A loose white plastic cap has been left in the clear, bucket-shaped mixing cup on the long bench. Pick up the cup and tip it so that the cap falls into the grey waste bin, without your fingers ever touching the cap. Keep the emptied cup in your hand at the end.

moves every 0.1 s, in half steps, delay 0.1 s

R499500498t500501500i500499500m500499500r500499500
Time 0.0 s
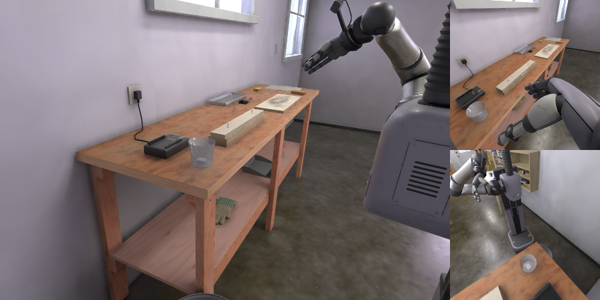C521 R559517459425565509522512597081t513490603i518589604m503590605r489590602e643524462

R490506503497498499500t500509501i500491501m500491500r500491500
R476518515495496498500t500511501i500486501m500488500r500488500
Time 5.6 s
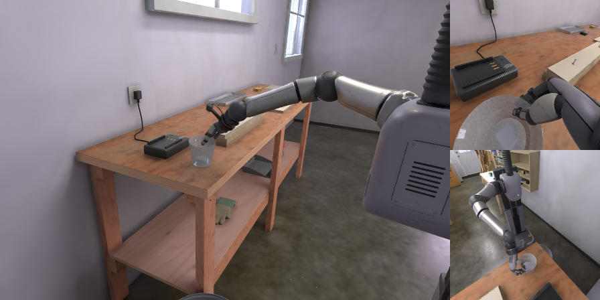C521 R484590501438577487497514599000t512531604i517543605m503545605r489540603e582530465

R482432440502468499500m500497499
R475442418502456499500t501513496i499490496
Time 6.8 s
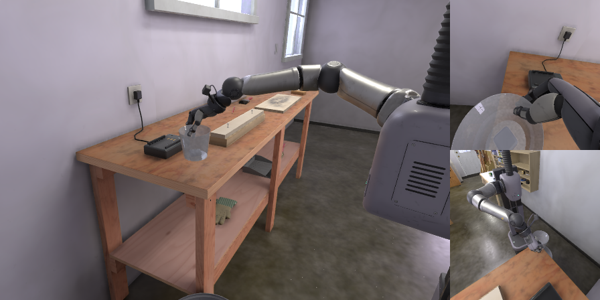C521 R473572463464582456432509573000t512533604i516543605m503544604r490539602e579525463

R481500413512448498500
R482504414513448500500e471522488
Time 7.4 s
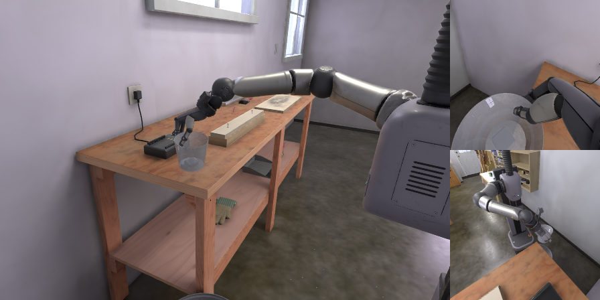C521 R469574444482587455409503542000t512533604i516543605m503544604r490539602e573530460

hold
hold
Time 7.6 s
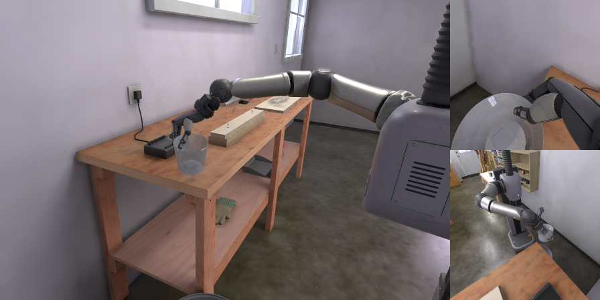C521 R469574442485588455407503536000t512533604i516543605m503544604r490539602e572530460

Rr499500500
hold
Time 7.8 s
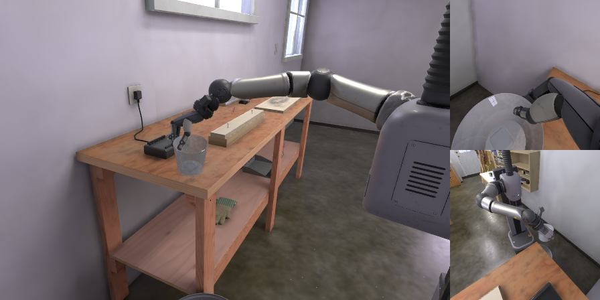C521 R469574441485588455406502535000t512533604i516543605m503544604r490539602e572530460

hold
R500500487503494501500
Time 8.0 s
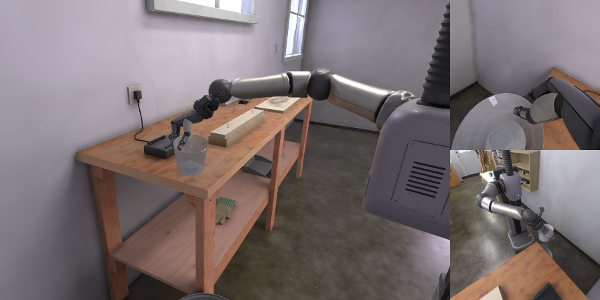C521 R469574441485588455406502535000t512533604i516543605m503544604r489540602e572530460

R498504474505486502500
R496510457509476504500
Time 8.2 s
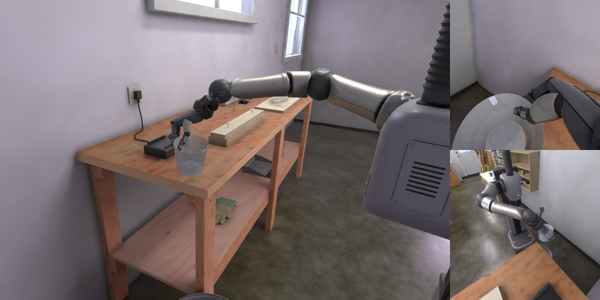C521 R469574441486589456406502534000t512533604i516543605m503544604r489540602e572530460

R494514446514466504500
R494520438517460507500
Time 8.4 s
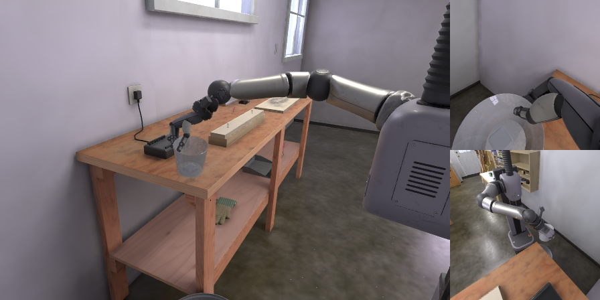C521 R469575438488589457404500528000t512533604i516543605m503544604r489540602e570531459

R493524431518456509500
R494530429519456510500
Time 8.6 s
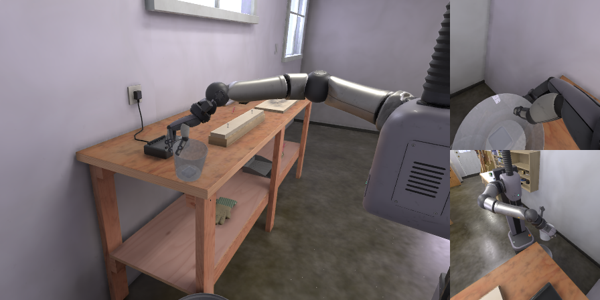C521 R468577433491591460401498517000t512533604i516543605m503544604r489540602e568533458

R496532428520454512500
R498538428522456516500e479528486
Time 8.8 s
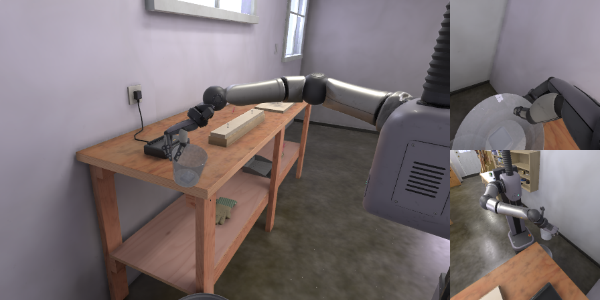C521 R468580428493593464400494504000t512533604i516543605m503544604r489540602e566534456

R499542430523456517500e485530488
R503546433525458521500e486534491
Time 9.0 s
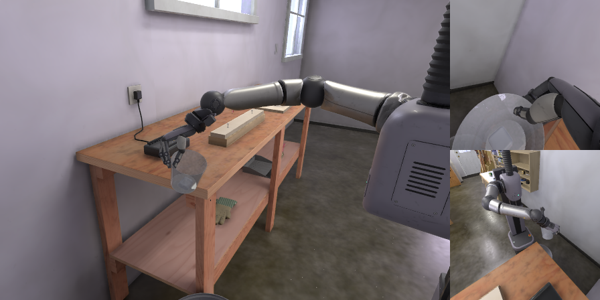C521 R467583422493595469401490492000t512533604i516543605m503544604r489540602e565537455

R505548436524458524500
R507554440523460526500
